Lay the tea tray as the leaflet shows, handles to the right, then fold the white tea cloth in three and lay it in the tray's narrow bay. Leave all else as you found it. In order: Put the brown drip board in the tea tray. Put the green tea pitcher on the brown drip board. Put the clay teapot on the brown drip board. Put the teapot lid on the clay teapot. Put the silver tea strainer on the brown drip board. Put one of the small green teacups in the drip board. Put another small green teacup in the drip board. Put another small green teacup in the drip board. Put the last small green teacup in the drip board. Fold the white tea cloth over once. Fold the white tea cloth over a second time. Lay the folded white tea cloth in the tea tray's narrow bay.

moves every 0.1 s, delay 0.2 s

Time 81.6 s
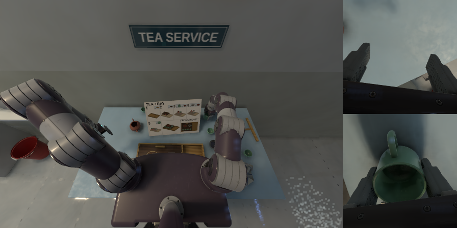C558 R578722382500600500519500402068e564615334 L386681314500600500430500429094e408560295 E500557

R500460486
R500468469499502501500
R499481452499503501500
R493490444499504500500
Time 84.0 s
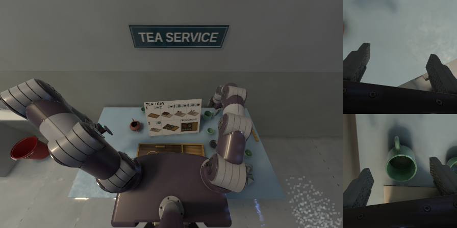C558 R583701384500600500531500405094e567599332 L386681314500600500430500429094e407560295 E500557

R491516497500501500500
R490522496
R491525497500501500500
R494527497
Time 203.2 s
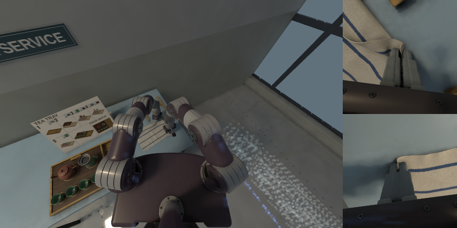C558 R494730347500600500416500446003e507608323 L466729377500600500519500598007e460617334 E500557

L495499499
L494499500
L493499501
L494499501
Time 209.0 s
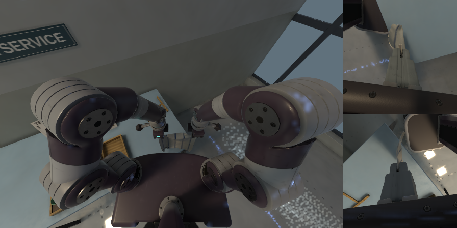C558 R528653308500600500500500400003e540537271 L482653308500600500500500600002e459540274 E500557

hold
hold
hold
B500500502
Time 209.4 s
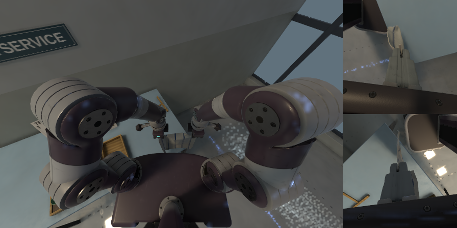C558 R528653308500600500500500400003e540537271 L482653308500600500500500600002e459540274 E500557

B498499510
B495497523
B492494538
B489493551
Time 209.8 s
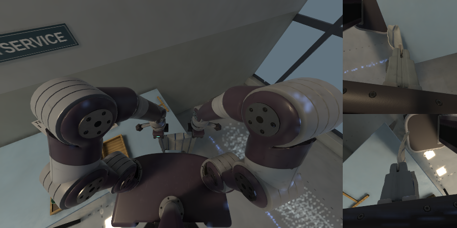C558 R528653308500600500500500400003e540537271 L482653308500600500500500600002e459540273 E500557

B487491561
B486490568
B485489573
B485490574
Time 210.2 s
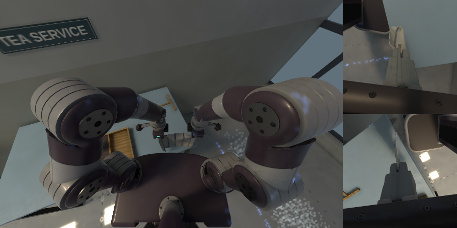C558 R528653308500600500500500400003e540537271 L482653308500600500500500600002e459540273 E500557

B486490570
B487491564
B488492555
B491494544
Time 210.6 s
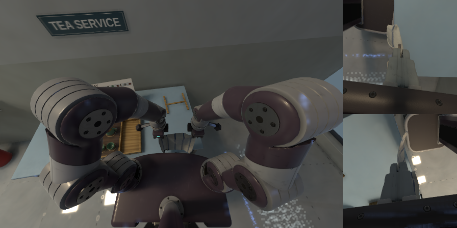C558 R528653308500600500500500400003e540537272 L482653308500600501500499600002e459540274 E500557

B494496530
B497498515
hold
hold
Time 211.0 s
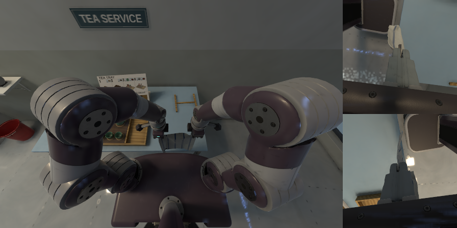C558 R528653308500600501500501400003e540537272 L482653309500600501500499600002e459540274 E500557

hold
hold
hold
hold
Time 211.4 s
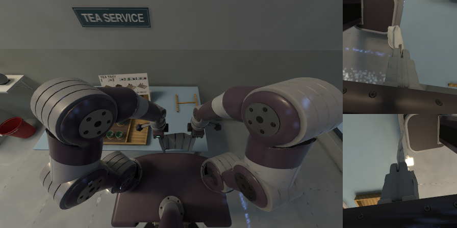C558 R528653308500600500500500400003e540537271 L482653308500600500500500600002e459540273 E500557

hold
hold
hold
R500511499 L499511499
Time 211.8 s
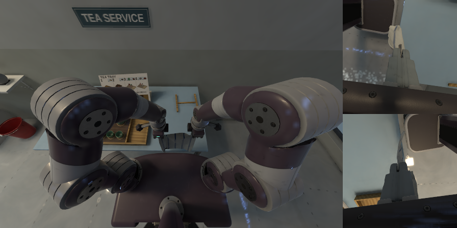C558 R528653308500600500500500400003e540537271 L482653308500600500500500600002e459540274 E500557

R501524498 L499523498e513507519
R501531498 L499531498e517511526
R501534499 L499534498
R501536501 L499536500
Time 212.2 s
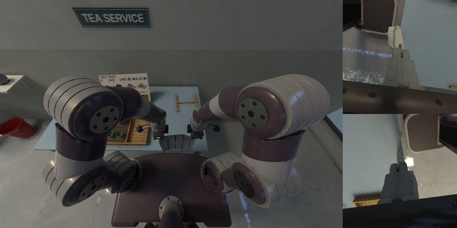C558 R528660308500600500500500400003e537541280 L482660308499600500500500600002e464543281 E500557

R500536504 L499536504
R500536512 L499536512
R500536522 L499535522
R500534531 L500533531
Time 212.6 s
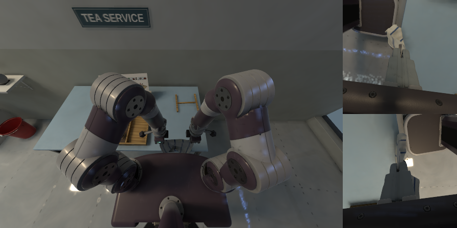C558 R529673308500600500500500400003e534549291 L481674308499600500500500600002e470550290 E500557

R500531537 L500532536
R500530538 L500530539
R500529539 L500529539
R500527540 L500527539
